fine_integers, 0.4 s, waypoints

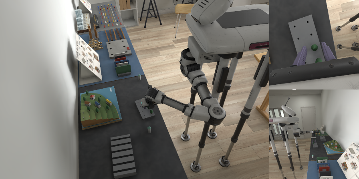R 530 86 53, 5 -43 -90, -99 -13 1, 46. Base. Camera 637 1021 1084, -2 -74 -68, -99 10 -8
53007,8625,5296,21109,-18500,4673,4634,0,0,0

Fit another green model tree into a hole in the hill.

52945,8568,4325,21076,-18549,4694,4635,-17,3,0
